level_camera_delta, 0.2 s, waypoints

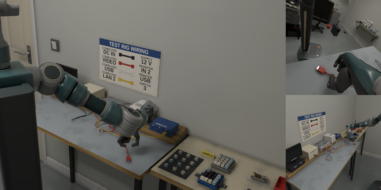R -27 852 1319, 3 99 -17, -99 0 -14, 14, tips 18 26 107, 17 67 108, 6 44 74, -10 40 66, -21 39 59. Base. Camera 903, 2 39 92, 100 -5 0

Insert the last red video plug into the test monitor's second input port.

R499504500500500500501t500500500i500499500m500500500r500500499l500500500
